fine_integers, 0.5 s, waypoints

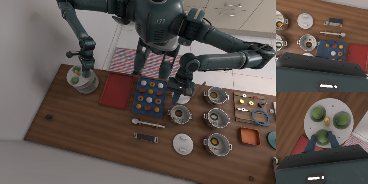R 489 -267 170, 43 -24 -87, -51 -86 -2, 42. L 450 291 242, 49 9 -87, 17 -99 0, 0. Base. Camera 675 251 833, -31 -22 -93, -46 88 -6
48850,-26680,17001,28224,-7722,7533,4207,44958,29100,24151,-29788,-2497,-8000,0,0,0,0

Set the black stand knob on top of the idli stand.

47652,-27243,22355,28754,-6838,7192,4807,44960,29100,24148,-29788,-2498,-7999,25,5,19,1
